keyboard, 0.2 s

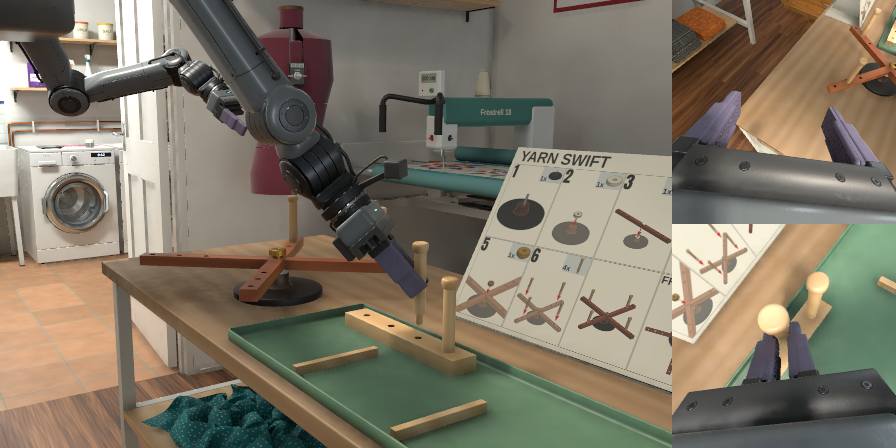R 104 232 881, 66 74 -14, -21 0 -98, 15. L -196 45 1668, 73 56 -39, -52 9 -85, 94. Base. Camera 331, 0 17 99, 100 0 0

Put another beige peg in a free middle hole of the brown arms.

R> a16 r10 w13 q2 x15
